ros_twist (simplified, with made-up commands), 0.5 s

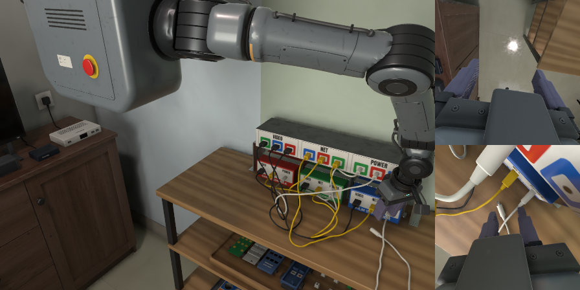R 400 -557 75, 17 22 -96, 80 -60 1, 36. L 360 370 359, 0 0 -100, 0 -100 0, 94. Base. Camera -471 -668 704, 69 55 -46, 60 -80 -5

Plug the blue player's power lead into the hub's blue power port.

right_twist: {linear: {x: -0.015, y: 0.004, z: -0.003}, angular: {x: -0.09, y: 0.06, z: 0.70}}
right_gripper: {position: 0.036}
left_twist: {linear: {x: 0.000, y: 0.000, z: 0.000}, angular: {x: 0.00, y: 0.00, z: 0.00}}
left_gripper: {position: 0.094}
cmd_vel: {linear: {x: 0.000, y: 0.000}, angular: {z: 0.000}}
